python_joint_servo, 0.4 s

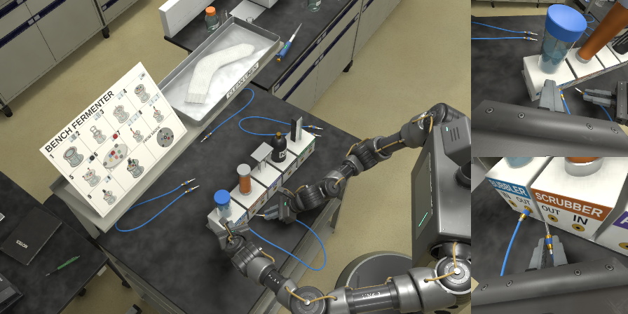R joints 30 13 -57 97 14 -70 -141, 608 -49 54, 74 12 -66, 15 -99 -2, 13. L joints 77 22 -90 62 -34 15 -109, 725 61 155, 33 -71 -62, -88 -46 6, 0. Torso joints 773. Base. Camera 469 748 1659, 16 -54 -83, -98 -19 -7
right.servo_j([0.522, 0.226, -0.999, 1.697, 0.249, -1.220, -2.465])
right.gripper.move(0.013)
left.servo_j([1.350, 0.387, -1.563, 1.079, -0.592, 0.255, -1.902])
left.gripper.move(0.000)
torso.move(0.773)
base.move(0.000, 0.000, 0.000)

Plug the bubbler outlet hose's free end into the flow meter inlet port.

right.servo_j([0.525, 0.230, -1.013, 1.711, 0.261, -1.231, -2.464])
right.gripper.move(0.000)
left.servo_j([1.349, 0.387, -1.563, 1.078, -0.591, 0.256, -1.903])
